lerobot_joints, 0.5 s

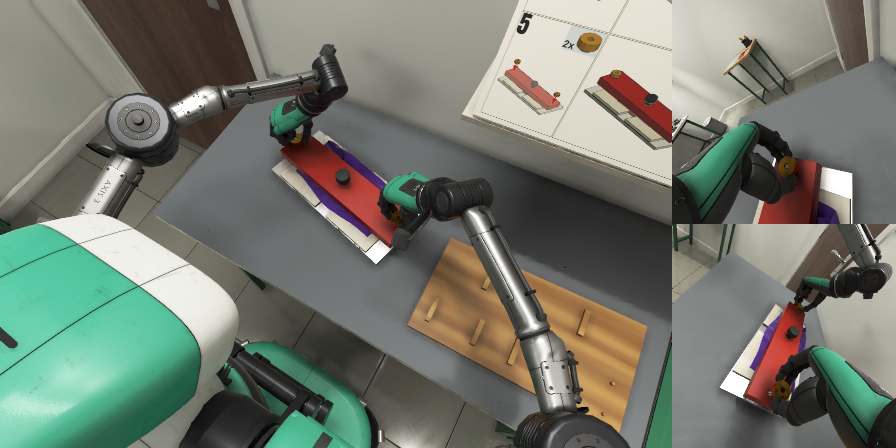R joints 101 54 -85 104 104 -59 -25, 532 -110 90, 0 0 -100, 33 94 0, 22, tips 15 28 124, 24 64 125, 6 67 125, -11 42 56, -22 42 51. L joints 117 13 -118 55 97 -110 149, 613 198 69, -1 0 -100, 42 -91 0, 22, tips 15 -27 124, 23 -64 125, 7 -63 125, -10 -43 56, -22 -42 51. Torso joints 150. Base. Camera 205 -245 783, 33 31 -89, 52 -85 -10
{"right_j1.pos": 101.2, "right_j2.pos": 54.3, "right_j3.pos": -84.5, "right_j4.pos": 103.7, "right_j5.pos": 103.7, "right_j6.pos": -59.2, "right_j7.pos": -25.3, "right_grip.pos": 23, "right_thumb_x.pos": 15.2, "right_thumb_y.pos": 28.3, "right_thumb_z.pos": 124.4, "right_index_x.pos": 23.8, "right_index_y.pos": 64.5, "right_index_z.pos": 125.4, "right_middle_x.pos": 6.4, "right_middle_y.pos": 66.6, "right_middle_z.pos": 124.7, "right_ring_x.pos": -10.5, "right_ring_y.pos": 42.2, "right_ring_z.pos": 56.0, "right_little_x.pos": -22.1, "right_little_y.pos": 41.9, "right_little_z.pos": 50.7, "left_j1.pos": 116.8, "left_j2.pos": 13.4, "left_j3.pos": -117.9, "left_j4.pos": 54.8, "left_j5.pos": 96.8, "left_j6.pos": -110.0, "left_j7.pos": 149.2, "left_grip.pos": 23, "left_thumb_x.pos": 14.8, "left_thumb_y.pos": -26.9, "left_thumb_z.pos": 124.0, "left_index_x.pos": 23.3, "left_index_y.pos": -64.4, "left_index_z.pos": 125.4, "left_middle_x.pos": 6.6, "left_middle_y.pos": -62.8, "left_middle_z.pos": 125.2, "left_ring_x.pos": -10.5, "left_ring_y.pos": -43.2, "left_ring_z.pos": 55.8, "left_little_x.pos": -21.9, "left_little_y.pos": -41.5, "left_little_z.pos": 51.2, "t1.pos": 149.8, "forward.pos": 0.0, "left.pos": 0.0, "turn_left.pos": 0.0}

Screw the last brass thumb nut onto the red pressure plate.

{"right_j1.pos": 100.5, "right_j2.pos": 54.3, "right_j3.pos": -84.7, "right_j4.pos": 103.8, "right_j5.pos": 103.1, "right_j6.pos": -58.5, "right_j7.pos": -25.3, "right_grip.pos": 8, "right_thumb_x.pos": 16.0, "right_thumb_y.pos": 38.6, "right_thumb_z.pos": 121.5, "right_index_x.pos": 22.8, "right_index_y.pos": 58.6, "right_index_z.pos": 123.4, "right_middle_x.pos": 6.4, "right_middle_y.pos": 61.3, "right_middle_z.pos": 123.0, "right_ring_x.pos": -10.7, "right_ring_y.pos": 42.4, "right_ring_z.pos": 55.8, "right_little_x.pos": -21.5, "right_little_y.pos": 42.0, "right_little_z.pos": 51.4, "left_j1.pos": 116.7, "left_j2.pos": 13.4, "left_j3.pos": -117.9, "left_j4.pos": 54.7, "left_j5.pos": 96.8, "left_j6.pos": -110.0, "left_j7.pos": 149.2, "left_grip.pos": 7, "left_thumb_x.pos": 15.9, "left_thumb_y.pos": -37.8, "left_thumb_z.pos": 121.2, "left_index_x.pos": 22.6, "left_index_y.pos": -59.6, "left_index_z.pos": 124.2, "left_middle_x.pos": 6.3, "left_middle_y.pos": -57.5, "left_middle_z.pos": 123.1, "left_ring_x.pos": -10.2, "left_ring_y.pos": -42.9, "left_ring_z.pos": 55.7, "left_little_x.pos": -21.5, "left_little_y.pos": -41.5, "left_little_z.pos": 51.3, "t1.pos": 149.8, "forward.pos": 0.2, "left.pos": 0.0, "turn_left.pos": 0.0}
